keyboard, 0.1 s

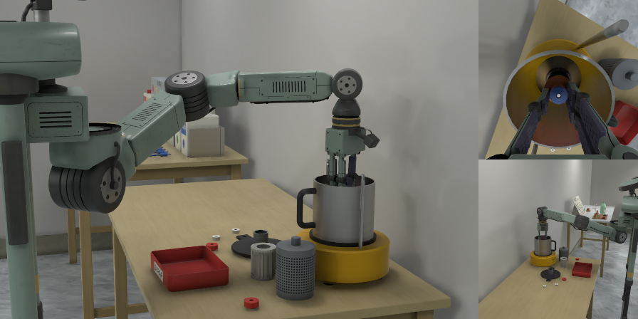R 242 364 1539, 0 100 0, -74 0 -67, 29. Base. Camera 557, 0 19 98, 100 0 0

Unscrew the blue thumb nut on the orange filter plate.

> s1 q13 x29
